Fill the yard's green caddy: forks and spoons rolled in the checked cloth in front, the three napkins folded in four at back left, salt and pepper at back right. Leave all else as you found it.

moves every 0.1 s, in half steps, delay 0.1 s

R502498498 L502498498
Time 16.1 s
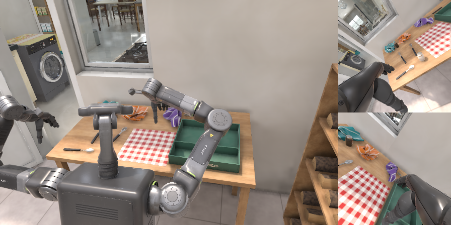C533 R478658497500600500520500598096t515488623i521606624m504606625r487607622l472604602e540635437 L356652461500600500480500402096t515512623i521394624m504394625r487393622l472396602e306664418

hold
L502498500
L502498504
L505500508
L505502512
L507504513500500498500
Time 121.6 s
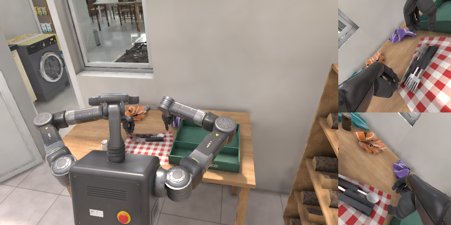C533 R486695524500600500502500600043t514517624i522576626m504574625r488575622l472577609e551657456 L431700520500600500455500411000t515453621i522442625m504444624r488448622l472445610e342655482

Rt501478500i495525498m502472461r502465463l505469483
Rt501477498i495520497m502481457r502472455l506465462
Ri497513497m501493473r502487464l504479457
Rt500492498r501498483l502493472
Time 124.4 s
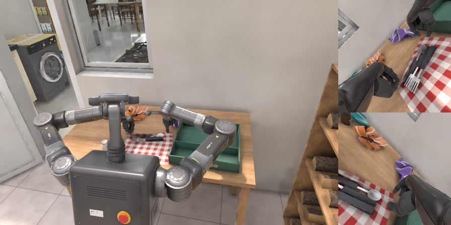C533 R486702525500600500502500600014t515526624i515567626m506544574r490540566l479539559e552661456 L431700520500600500455500411000t515453621i522442625m504444624r488448622l472445610e342655482

R500504500
R500504500
R500502498
R502502498
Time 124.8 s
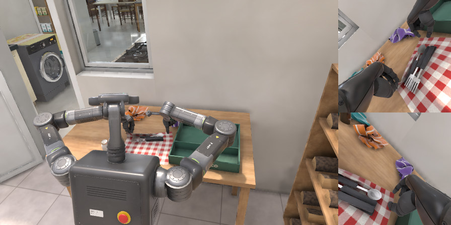C533 R486703526500600500502500600014t515526624i515567626m506544574r490540566l479539559e551662456 L431700520500600500455500411000t515453621i522442625m504444624r488448622l472445610e342655482

hold
hold
hold
hold
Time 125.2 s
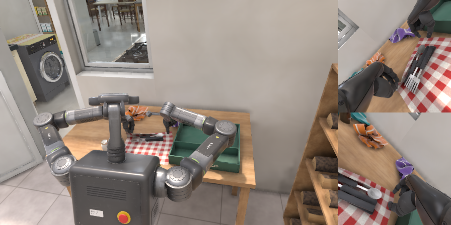C533 R487704526500600500502500600014t515526624i515567626m506544574r490540566l479539559e552662456 L431700520500600500455500411000t515453621i522442625m504444624r488448622l472445610e342655482

R500502498
R500508500
R500514500
R500516498
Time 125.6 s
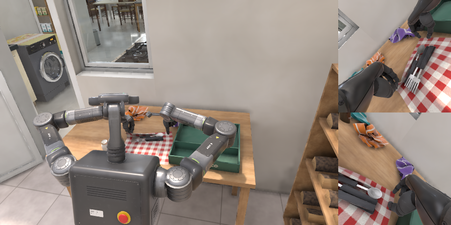C533 R487705526500600500502500600014t515526624i515567626m506544574r490540566l479539559e552663456 L431700520500600500455500411000t515453621i522442625m504444624r488448622l472445610e342655482

R502516498
R502516498
R502514500
R500510498
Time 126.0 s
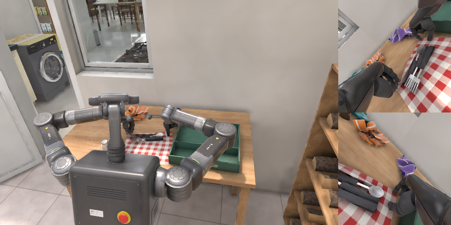C533 R487708526500600500502500600014t515526624i515567626m506544574r490540566l479539559e552664456 L431700520500600500455500411000t515453621i522442625m504444624r488448622l472445610e342655482

R500506498
Ri500501500
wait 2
R502502496t500501500i500499500
Rt501510498i501491498m500500499r500500499l500500499e502494500
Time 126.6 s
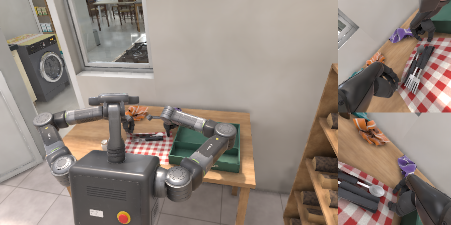C533 R487709526500600500503500600014t515526624i515567625m506544574r490540566l479539559e552665456 L431700520500600500455500411000t515453621i522442625m504444624r488448622l472445610e342655482

R499502494t502520494i503481494m500500497r500500497l500500497
R499500492t503528489i505472488l501500497
R499498492t502522491i504479491m500500497r500500497
R501496494m500500497r500500497l501501498
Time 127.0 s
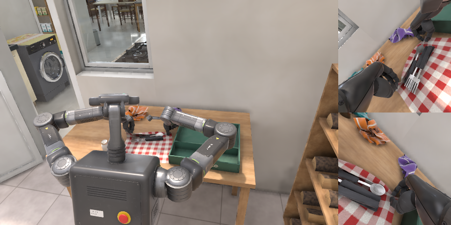C533 R487710525500600500502500600000t516539621i517554622m506544572r490540563l479539557e552665456 L431700520500600500455500411000t515453621i522442625m504444624r488448622l472445610e342655482

R501496494t502518492m500500497l500500498
R501498494t502520492i503482492m500500497r500500497l500500498
R499498494i504481491m500500497r500500497l500500498
R499498494t503521491i504480491m500500497l500501498
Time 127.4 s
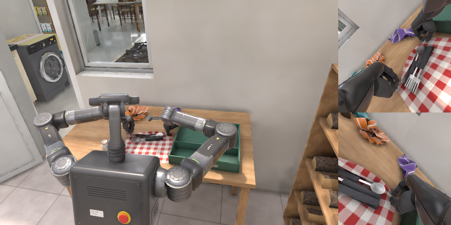C533 R487710524500600500502500600000t516540622i518554623m506544568r491540560l479539554e553664455 L431699520500600500455500411000t515453621i522442625m504444624r488448622l472445610e342655482

Rt502522491i503479490m500500497r500501498l500501498
Rm500500497
Ri504478489m500501498r499501499l500501499
Rt503523490m500501498r499501499l500501499
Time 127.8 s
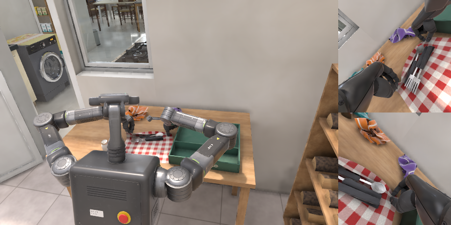C533 R487710524500600500502500600000t516540622i517554623m506544564r491541558l479541552e553664455 L431699520500600500455500411000t515453621i522442625m504444624r488448622l472445610e342655482

Rt503524489
Ri504477488r500501499
Rr500501499
hold
Rr500502499
